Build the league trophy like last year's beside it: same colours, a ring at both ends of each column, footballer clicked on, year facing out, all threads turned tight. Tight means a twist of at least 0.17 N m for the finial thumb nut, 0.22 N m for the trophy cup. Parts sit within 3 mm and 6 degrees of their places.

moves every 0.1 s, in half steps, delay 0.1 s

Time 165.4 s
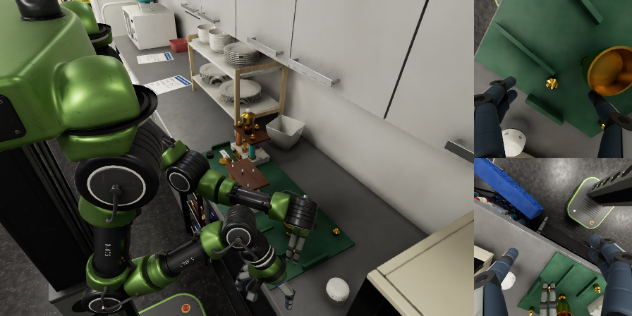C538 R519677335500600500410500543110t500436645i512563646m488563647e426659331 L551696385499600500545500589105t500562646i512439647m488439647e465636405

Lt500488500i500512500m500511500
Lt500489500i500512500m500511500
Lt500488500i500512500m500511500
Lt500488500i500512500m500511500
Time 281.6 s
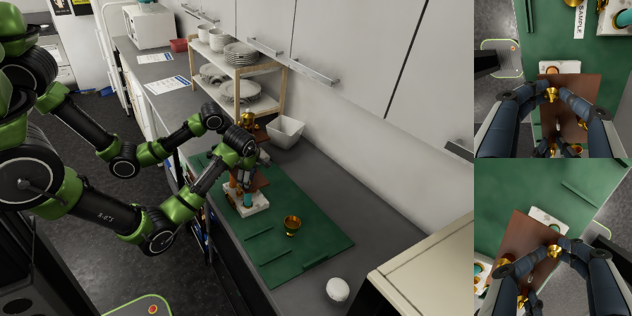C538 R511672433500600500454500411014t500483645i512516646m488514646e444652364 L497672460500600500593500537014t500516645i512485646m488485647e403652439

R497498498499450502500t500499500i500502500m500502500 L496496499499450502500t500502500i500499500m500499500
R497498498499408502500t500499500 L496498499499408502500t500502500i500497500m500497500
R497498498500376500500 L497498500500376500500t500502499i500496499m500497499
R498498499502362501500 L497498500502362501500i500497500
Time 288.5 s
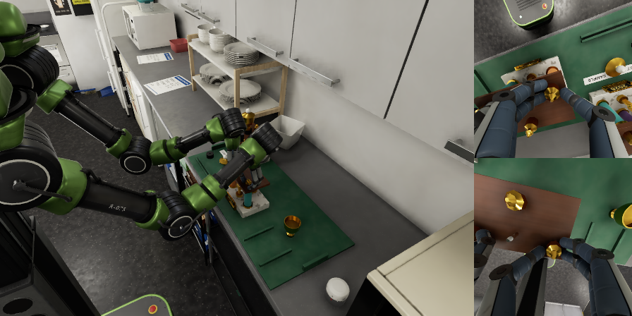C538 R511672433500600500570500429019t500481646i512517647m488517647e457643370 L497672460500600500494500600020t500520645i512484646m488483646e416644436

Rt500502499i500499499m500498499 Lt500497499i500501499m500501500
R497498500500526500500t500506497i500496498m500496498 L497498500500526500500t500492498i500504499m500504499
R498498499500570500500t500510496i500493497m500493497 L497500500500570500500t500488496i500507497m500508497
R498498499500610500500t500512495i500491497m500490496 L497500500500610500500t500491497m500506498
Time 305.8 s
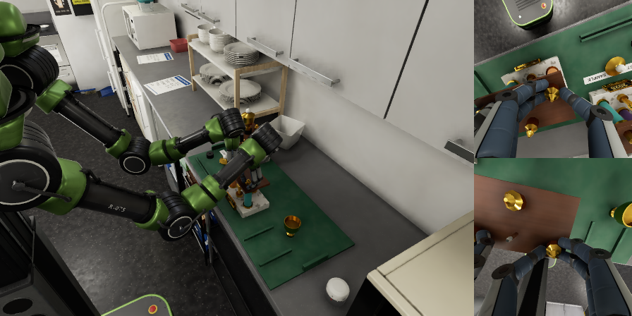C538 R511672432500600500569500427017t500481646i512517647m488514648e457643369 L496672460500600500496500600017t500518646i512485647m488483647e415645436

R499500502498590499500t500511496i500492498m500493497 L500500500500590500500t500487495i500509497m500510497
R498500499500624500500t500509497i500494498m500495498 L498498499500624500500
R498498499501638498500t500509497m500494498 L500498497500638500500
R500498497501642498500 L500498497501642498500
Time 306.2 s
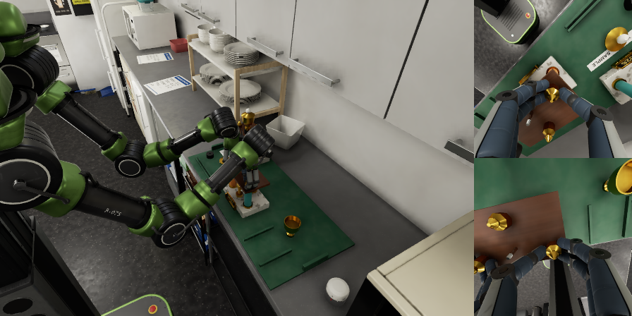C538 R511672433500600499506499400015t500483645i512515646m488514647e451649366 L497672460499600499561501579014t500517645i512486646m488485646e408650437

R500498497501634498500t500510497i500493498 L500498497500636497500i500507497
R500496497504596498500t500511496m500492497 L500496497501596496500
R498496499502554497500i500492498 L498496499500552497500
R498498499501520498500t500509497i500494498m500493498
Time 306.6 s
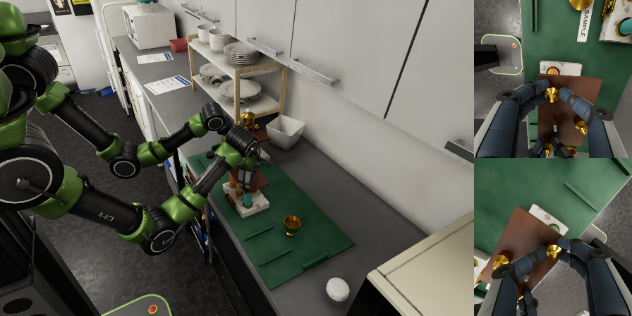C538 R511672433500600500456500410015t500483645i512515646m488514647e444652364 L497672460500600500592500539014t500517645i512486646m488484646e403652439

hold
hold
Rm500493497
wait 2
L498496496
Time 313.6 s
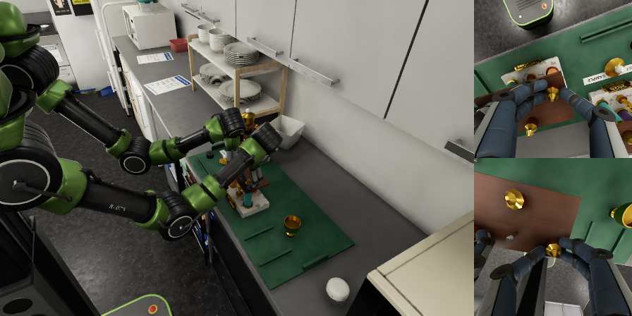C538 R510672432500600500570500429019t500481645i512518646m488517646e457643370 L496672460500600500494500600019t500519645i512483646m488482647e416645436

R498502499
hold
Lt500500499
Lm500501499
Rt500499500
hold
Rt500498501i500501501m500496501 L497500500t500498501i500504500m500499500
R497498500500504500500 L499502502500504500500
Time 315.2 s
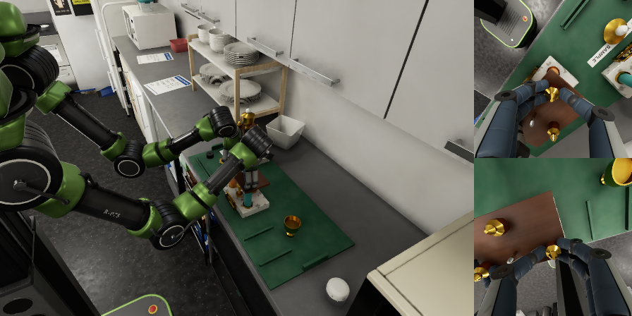C538 R511672432500600499506499400015t500482645i512515646m488513646e449650365 L497672460499600499561501579015t500517644i512485646m488484646e407650437

R500496500501618498500t500507497i500495498m500492497 L498498499502618497500t500493497i500506498m500505498
R500496500502574497500t500509497i500494498m500491497 L498498499501574496500t500491497i500506498m500506498
Rt500508497i500495498m500493497 Lt500490497i500507498m500507498
R498496499501510498500t500506498i500496498
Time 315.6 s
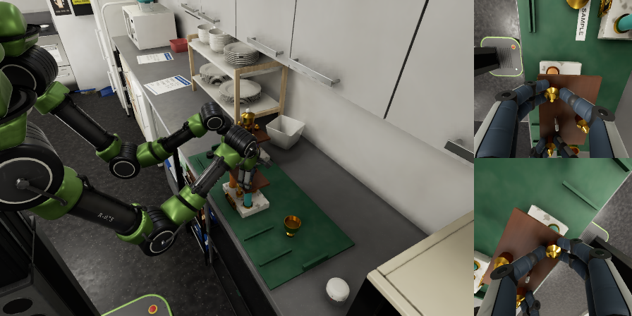C538 R511672433500600500455500411015t500482644i512515646m488513647e444652364 L497672460500600500593500538015t500517644i512486646m488484646e403652439

L498498499500502500500t500494498i500504499m500504499
hold
Rt500504499i500497499m500495498 Lt500496499m500503499
R498496499500498500500t500502500i500499500m500498500 L497498498500498500500t500498500i500501500m500501500
R498496499500488500500t500499500i500501500m500501500 L497498498500488500500t500501500i500499500m500499500
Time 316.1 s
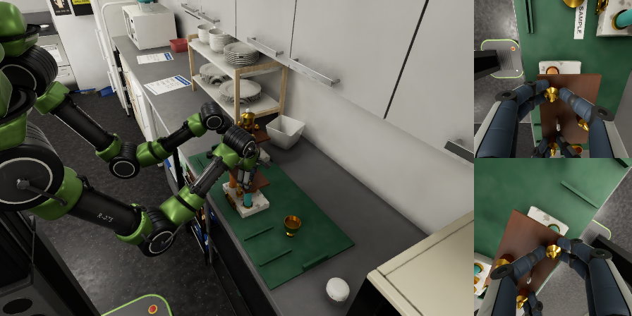C538 R511672433500600500455500411016t500481645i512515646m488513647e444652364 L497672460500600500593500537016t500517645i512485646m488484646e403652439

R498496499500450500500t500499500i500502500m500502500 L496500499500450500500t500501500i500498500m500498500
R497498498500408500500i500501500 L496500499499408502500
R497498498500376500500 L497500500500376500500
R497498498500362500500 L498498499500362500500
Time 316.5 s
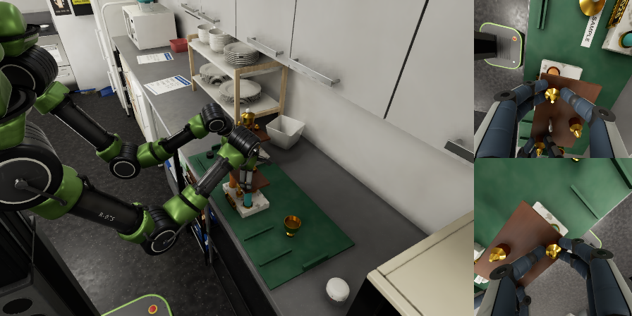C538 R511672432500600499494499400019t500480645i512517646m488515647e448650364 L496672460500600499570501571019t500519645i512484646m488482646e406651437

R497498500502358501500 L498498499503358500500t500499499
R497498500502364501500 L498496499503364500500
R496496499502402501500t500500499 L497496500503402500500
R496496499
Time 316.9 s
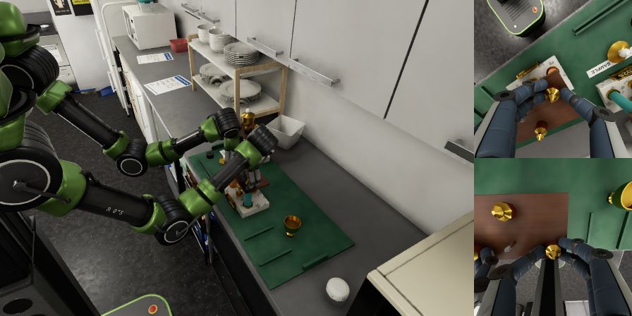C538 R511672432500600500567500426019t500480644i512517646m488516647e456644369 L497672460500600500498500600019t500519644i512483646m488482646e414646436

hold
Rm500499500
Rt500502501
Rt500502500 L497498500500500500500
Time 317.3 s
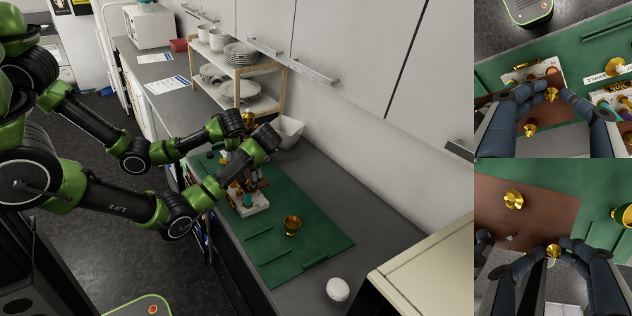C538 R510672432500600500570500429019t500481644i512517646m488516647e457643369 L496672460500600500494500600019t500519644i512483646m488482646e415645436

Rt500502501i500501500m500497499 Lt500503501i500504500m500504500
R497500500500502500500t500500501m500499499 L497498500500502500500
R497498500500504500500t500502499i500497499m500496498 L498498499500504500500t500502501i500499500m500504500
Rt500506498i500494499m500493498 Lt500497499i500502499m500502499
R499498502500526500500t500504499i500496499m500495499 L499500502500526500500t500492498i500505498m500505498
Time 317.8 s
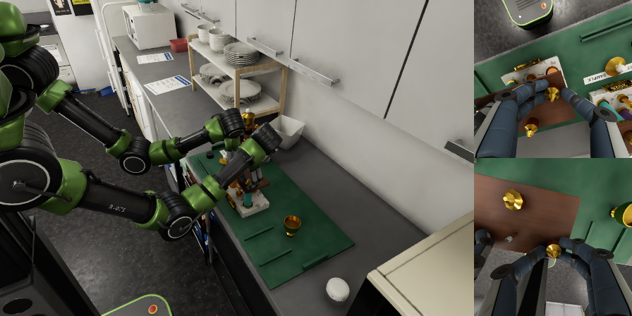C538 R510672432500600500569500428017t500482645i512517646m488515646e457643369 L496672460500600500495500600020t500521645i512484646m488484647e415645436

R499498502500570500500t500503499 L499500502500570500500t500488496i500508497m500507497
R500498500500610500500t500505499i500497499m500495499 L497498500500610500500t500492498i500506498m500506498
R498498499500632500500t500506498i500496499m500494498 L498498499500632500500t500493498i500508498m500507498
R500498500501640498500 L498498499501640498500t500492497i500509497
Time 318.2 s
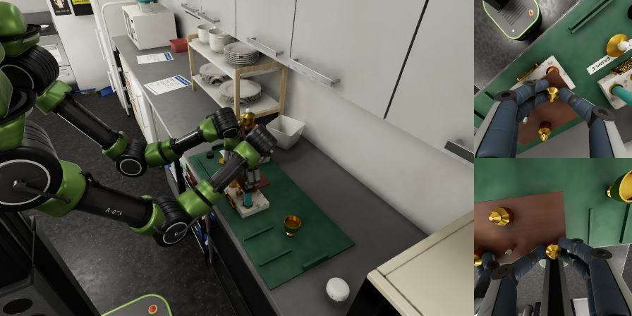C538 R511672432499600499526499403016t500482645i512516646m488514647e452648366 L497672460499600499544501590015t500517645i512485646m488485646e409649436

R500498500501642498500t500508498i500496499m500494498 L498498499500642497500t500491496m500508497
R500498500501618498500t500508497 L498498499500618497500
R500498500501574498500i500496499 L498496499500574497500
R498498499501534498500 Lm500507498
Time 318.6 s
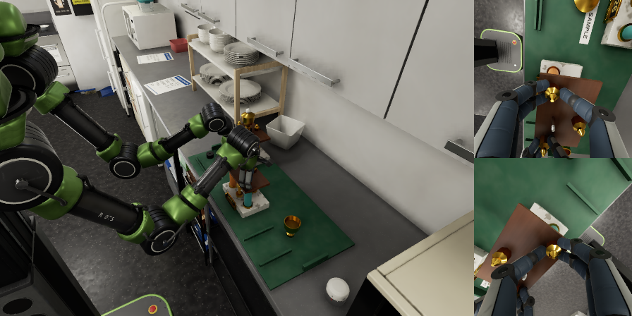C538 R511672433499600500456499410015t500483644i512516646m488514647e445652364 L497672460500600500592500539015t500518644i512486646m488486646e403652439

Rm500493498
Ri500494498m500492497
Rt500509497i500493498m500491497 L497496500500502500500
Rt500510496i500492497
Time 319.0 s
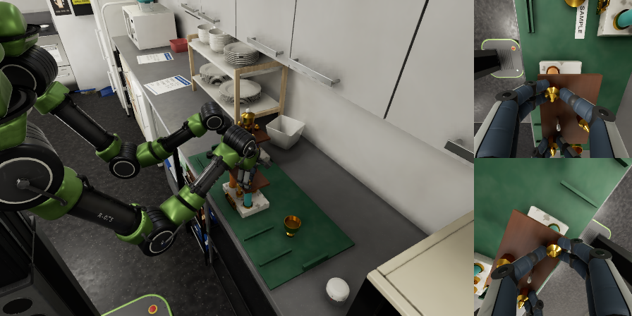C538 R511672433500600500454500411015t500483644i512515646m488514647e444652364 L497672460500600500593500537015t500517644i512486646m488485646e403652439

hold
hold
R498498499500496500500t500508497i500495498m500493497 L498498499500498500500t500493498i500506498m500505498
R498498499500488500500t500503499i500498499m500498499 L497498500500488500500t500498499i500502499m500502499
R498498499500450500500t500499500i500501500m500501500 L497498500500450500500t500501500i500499500m500499500
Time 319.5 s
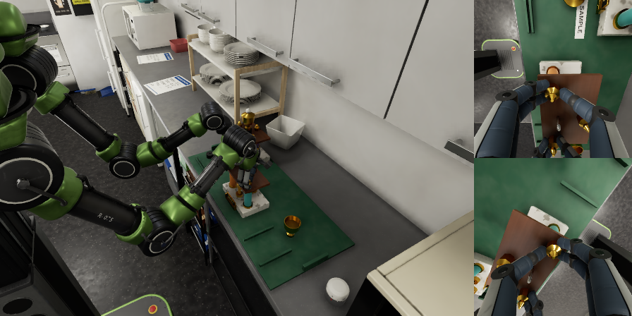C538 R511672433500600500455500410015t500482644i512515646m488514647e444652364 L497672460500600500592500538015t500518644i512486646m488485646e403652439

R497498498500408500500t500498500i500502500m500502500 L497498500500408500500t500501500i500499500m500499500
R497498498500374500500 L497498500500376500500
R497498498500360500500 L498498499502362501500
R498498499502356501500 L498498499502358501500
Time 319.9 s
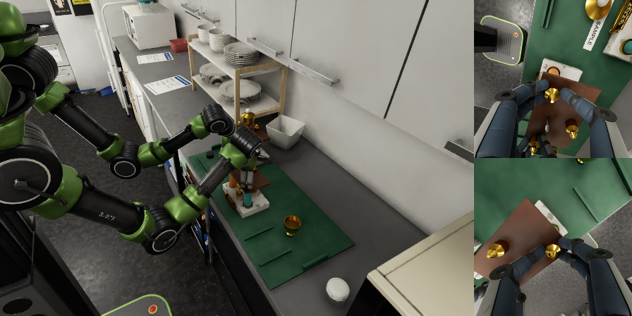C538 R511672432500600499514499401019t500480645i512517646m488516647e450649365 L496672460499600499555501584018t500519644i512485646m488483646e408650437

R497496500502364501500 L498496499503364500500
R497496500502402501500 L497496500503402500500
R494496501502446501500 L497496500503446500500
hold
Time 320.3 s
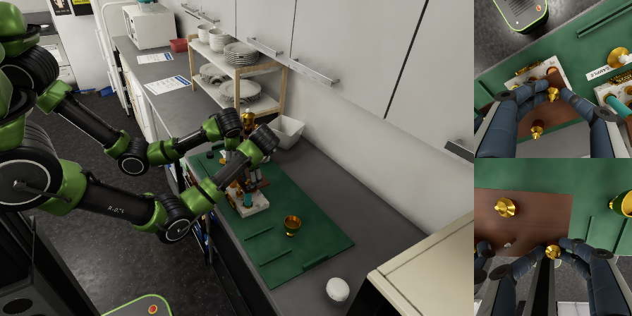C538 R511672432500600500569500428020t500480645i512517646m488516647e457643369 L496672460500600500496500600018t500519644i512484646m488483646e415645436

R496498499 Lt500498500
Rt500502500
Lm500502499
Lt500498499
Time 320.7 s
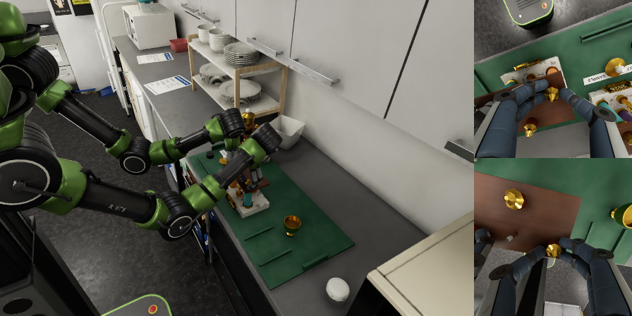C538 R510672432500600500571500429019t500481645i512518646m488516647e457643370 L496672460500600500494500600017t500518644i512484646m488483646e416645436

Lm500503499
L498502499t500498499
Rt500501500 Li500501499
hold
Ri500499500 Lt500498499
Rt500502500 Lt500497500i500501500
Rt500502499 Lm500503499
Li500502500
R498498499500502500500i500498499m500497499 Lt500499500
R498498499500504500500t500504499i500495499m500495498 L500500500500502500500t500495498i500505498m500506498
Rt500507498i500494498m500493497 L500498500500504500500t500491496i500507497m500509497
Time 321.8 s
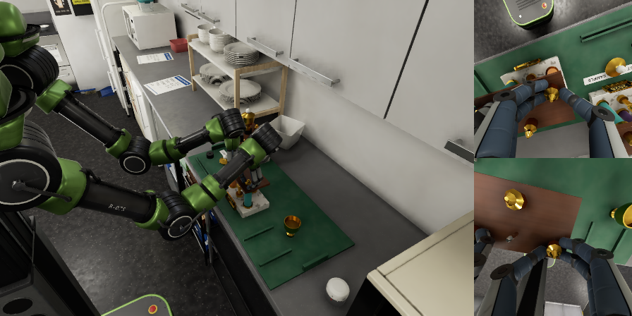C538 R510672432500600500570500428017t500482644i512517646m488516646e457643370 L496672460500600500494500600016t500517644i512484646m488484646e416645436

Rm500494498 Li500507498
R498498499500526500500 L498498499500526500500i500507498
R500498500500570500500 L500498500500568500500t500492497
R500498500500610500500 L498498499500610500500
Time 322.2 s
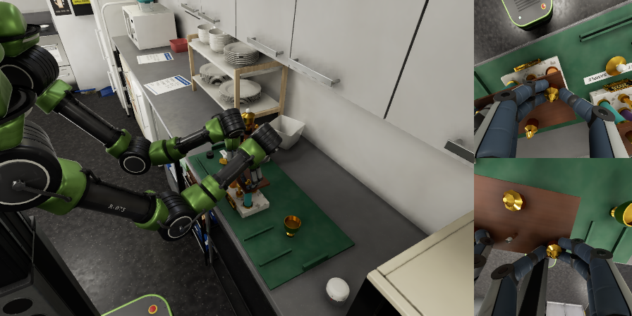C538 R511672433500600499559500419016t500483644i512516646m488515646e456645368 L497673460499600499508501600014t500516644i512485646m488485646e414646436

R500498500501632498500 L500498497500634497500
R498498499501640498500t500507498 L500498497500640497500
R500498497501642498500t500508497i500495498m500494498 L500498497500642497500
R500498497501618498500t500509497i500494498m500493498 L500498497502618497500
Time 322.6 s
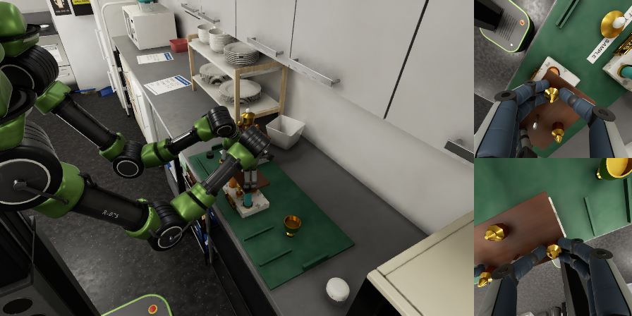C538 R511672433500600499496499400016t500483644i512516646m488515646e447651364 L497673460499600499569501572014t500517644i512485646m488485646e405651438

R500498497501574498500t500510497i500493498 L498496499501576496500
R500496497501534498500 L498496499
Rt500509497i500494498
Rt500510496i500493498m500492497
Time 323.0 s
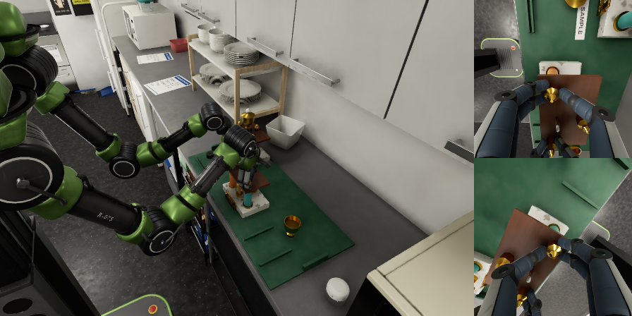C538 R511672433500600500454500411015t500483645i512516646m488515646e444652364 L497673460500600500593500537014t500517644i512485646m488485646e403652439

hold
Rt500507497i500495498m500494498 Lt500493498i500505498m500506498
R497498498500496500500t500502499i500498499m500498499 L498498499500498500500t500498499i500502499m500502499
R497498498500488500500t500499500i500501500m500501500 L498498499500488500500t500501500i500499500m500499500
R497498498500450500500t500498500i500502500m500502500 L497498498502450501500
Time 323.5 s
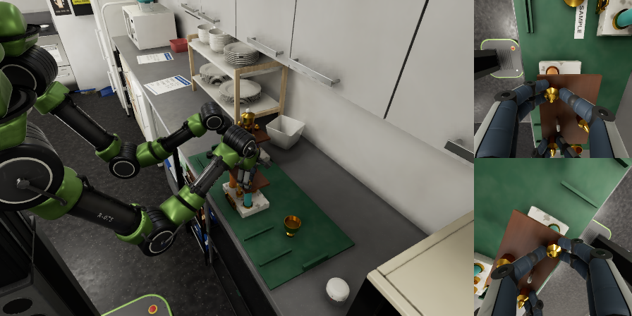C538 R511672433500600500457500410018t500481645i512517646m488515646e444652364 L497672460500600500592500540017t500518644i512484646m488483646e403652439

R497498498498406499500t500499500 L497498498499408502500
R497498498500374500500 L497498498500376500500
R498498499500360500500 L498498499500362500500
R498498499502358501500t500501500 L497498500502358501500
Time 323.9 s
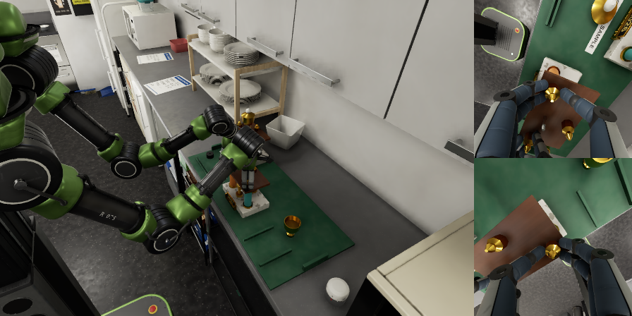C538 R511672432500600499514499401020t500480645i512518646m488516646e450649365 L497673460500600499555501584018t500519644i512484646m488483646e408650437

R497498500502364501500 L497498500503364500500
R496496499502402501500 L497496500503402500500t500498500
Rt500502500 L497496500503446500500
hold
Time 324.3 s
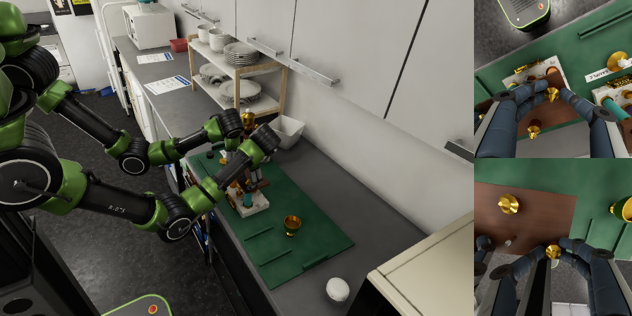C538 R511672432501600500569500428020t500480645i512518646m488517646e457644369 L497673460500600500496500600018t500518644i512484646m488483646e415645436

Lt500498499
Rt500501499
Li500502500m500501500
Rt500499500i500496500m500496500 L498498499t500499500m500502499
R497500500500502500500t500498501 L498498499500504500500t500495499i500505498m500506498
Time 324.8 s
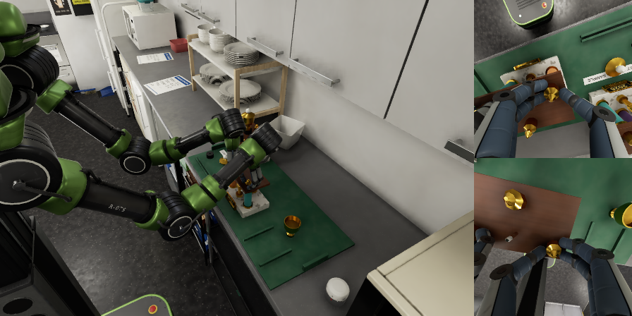C538 R511672432500600500570500429019t500481645i512517646m488516646e457643369 L497672460500600500494500600017t500518644i512483646m488483646e416645436

R497500500500504500500m500495500 Lt500491497i500508497m500509497
Rt500502500i500499500m500499500 L498498499500504500500
R497498500500526500500t500506498i500497499m500496498 L498498499500526500500t500491497
R497498500500570500500t500510496i500494497m500493496 L498498499500570500500i500507498
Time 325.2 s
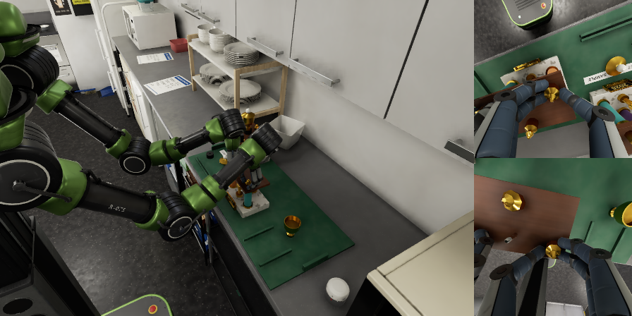C538 R511672432500600500564500423017t500481645i512516646m488515647e457644369 L497673460500600500502500600014t500517644i512485646m488485646e415645436

R497498500500610500500t500510496i500493497m500492496 L498498499500610500500m500506498
R498498499500632500500t500508497m500492497 L498496499500632500500
R498496499501640498500t500506498i500496499m500494498 L498496499500640500500
R498496499501642498500t500507498i500495499m500493498 L497498498500642497500
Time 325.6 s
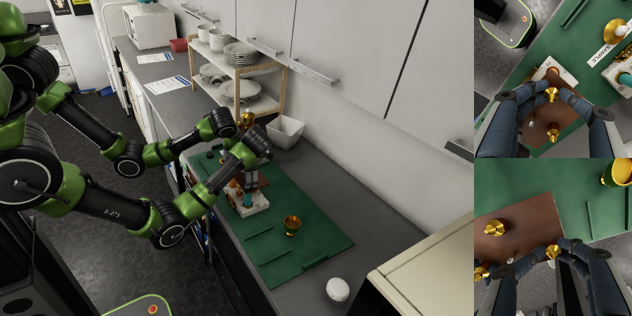C538 R511672432499600499506499400015t500482644i512515645m488514646e450649365 L497673460499600500561501579014t500517644i512485646m488485646e407650437

R500496500502618497500t500509498i500494499m500492498 L498496499500618497500
R498496499502574497500t500510497i500493498m500491497 L498496499501574496500
R498496499501534498500t500508497i500495498m500493497 L498496499500534497500
R498498499t500506498i500495498m500494498
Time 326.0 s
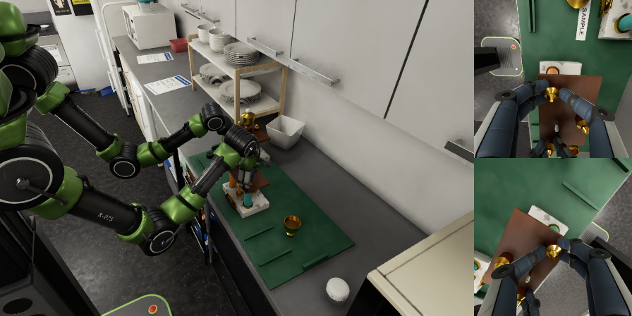C538 R511672433500600500455500411015t500482645i512515646m488514646e444652364 L497672460500600500593500538014t500517644i512485646m488485646e403652439

hold
hold
Rm500493497
Rm500493498
L497496498
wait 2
R498498499500498500500t500503499i500498499m500497499 L497496498500498500500t500496499i500504499m500503499
R498498499500488500500t500499500i500499500m500500499 L496496499500488500500t500499500i500501500m500500501
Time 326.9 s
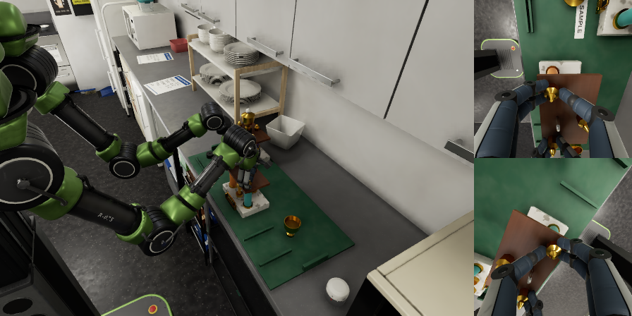C538 R511672433500600499454499411015t500482645i512515646m488514647e444652364 L497672460500600500593500537014t500516644i512485646m488485646e403652439

R497498498500450500500t500498500i500501500m500502500 L496496499500450500500t500501500i500499500m500498500
R497498498500408500500t500498500i500502500 L496496499502408501500i500499500
R497498498500376500500 L496498499502376501500
R498498499502362501500m500501500 L497498498502362501500
